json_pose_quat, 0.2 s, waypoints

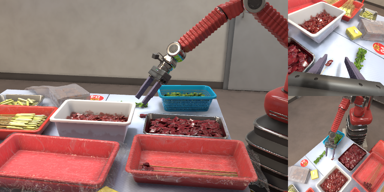R 697 -429 84, 61 -19 -77, -30 -95 0, 74. Camera 1655 701 613, -62 -72 -33, -76 65 2
{"arm": {"position": [0.697, -0.429, 0.084], "rotation": [0.049, 0.930, -0.144, 0.333], "gripper": 0.074}}

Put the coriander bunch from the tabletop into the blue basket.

{"arm": {"position": [0.687, -0.484, 0.080], "rotation": [0.076, 0.918, -0.199, 0.334]}}
